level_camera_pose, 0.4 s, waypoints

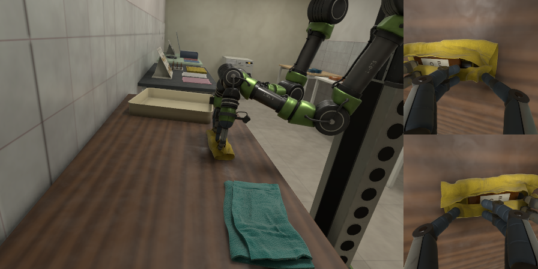R 102 373 1019, -3 97 -22, 16 -22 -96, 39, tips 0 -28 146, 12 27 147, -12 28 146. L 110 373 870, -6 97 22, -4 22 -97, 39, tips 0 29 145, 12 -28 146, -12 -27 146. Base. Camera 1249, 4 37 93, 99 -10 0
R525593505497597478516478404039t500500500i500500500m500500500 L528593467494597522496522403039t500500500i500500500m500500500 B500500500

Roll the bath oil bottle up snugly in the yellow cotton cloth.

R521590505503597478514477404039t500499500i500501500 L523590467501597523497523403040i500499500
